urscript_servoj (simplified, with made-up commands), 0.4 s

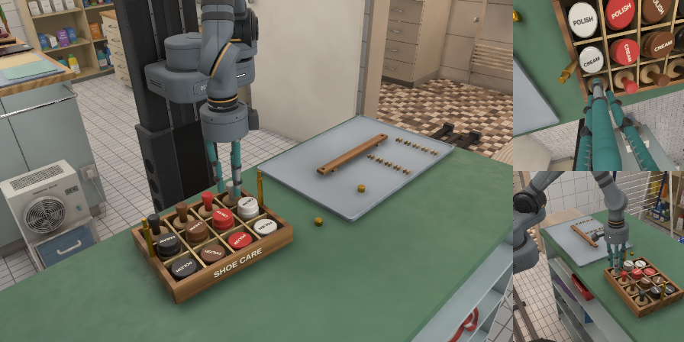R joints -29 72 37 114 -9 33 -78, 448 -165 74, 0 -1 -100, 45 -90 1, 32. Torso joints 821. Base. Camera 1102 -609 602, -66 53 -53, 65 76 -5
servoj([-0.5007, 1.2631, 0.6462, 1.9886, -0.1517, 0.5787, -1.3684])
rq_move(191)
set_torso([0.821])
set_base([0.000, 0.000, 0.0000])

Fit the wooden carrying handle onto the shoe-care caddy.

servoj([-0.4661, 1.2011, 0.4490, 1.9811, -0.2173, 0.8189, -1.4076])
rq_move(158)
